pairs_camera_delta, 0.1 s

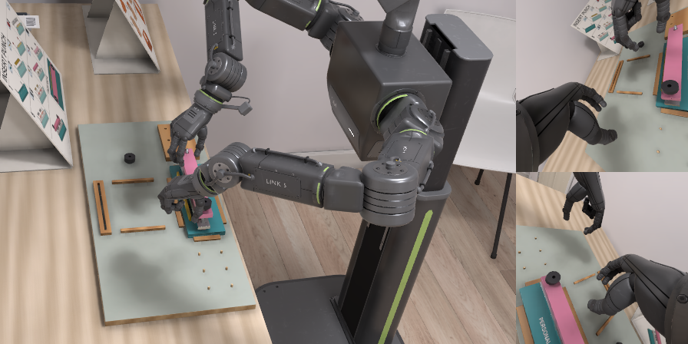R -152 -34 1656, -14 77 62, -71 36 -61, 36, tips 13 15 104, 20 64 106, 5 64 105, -8 34 55, -18 33 50. L -152 81 1532, -13 77 62, 90 36 -25, 42, tips 12 -12 104, 20 -67 105, 5 -67 105, -9 -34 55, -18 -32 50. Base. Camera 1208, 14 -77 -62

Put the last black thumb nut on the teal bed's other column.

R: position x=-46 y=-40 z=+39 rotation rx=+1.2 ry=-6.1 rz=-5.0 grip=+1 thumb thumb_x=+0 thumb_y=+0 thumb_z=+0 index index_x=+0 index_y=+0 index_z=+0 middle middle_x=+0 middle_y=+0 middle_z=+0 little little_x=+1 little_y=+0 little_z=-1 | L: position x=+0 y=+0 z=+0 grip=+1 thumb thumb_x=+0 thumb_y=+0 thumb_z=+0 index index_x=+0 index_y=+1 index_z=+0 middle middle_x=+0 middle_y=+1 middle_z=+0 ring ring_x=+0 ring_y=+0 ring_z=+0 little little_x=+0 little_y=+0 little_z=+0
